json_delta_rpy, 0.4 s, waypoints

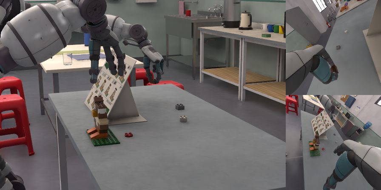R 386 -539 295, 1 0 -100, 66 75 0, 119, tips 21 -14 152, 30 130 154, 6 130 155. L 790 240 110, 1 0 -100, -52 85 0, 11, tips 21 -36 153, 23 -82 154, 9 -54 83. Base. Camera 94 -1967 554, 27 94 -22, 96 -28 -2

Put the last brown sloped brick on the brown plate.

{"right": {"position": {"x": -0.3, "y": -0.2, "z": 0.1}, "thumb": {"thumb_x": 0.0, "thumb_y": 0.1, "thumb_z": 0.0}, "index": {"index_x": 0.0, "index_y": -0.1, "index_z": 0.0}, "middle": {"middle_x": -0.1, "middle_y": 0.0, "middle_z": 0.0}}, "left": {"position": {"x": -40.1, "y": -57.3, "z": 106.2}, "rotation": {"roll": -0.1, "pitch": 0.1, "yaw": 12.5}, "grip": 0.00, "thumb": {"thumb_x": 2.9, "thumb_y": -19.0, "thumb_z": -5.0}, "index": {"index_x": 2.9, "index_y": 18.8, "index_z": -4.9}, "middle": {"middle_x": 0.0, "middle_y": -1.0, "middle_z": -4.3}}}
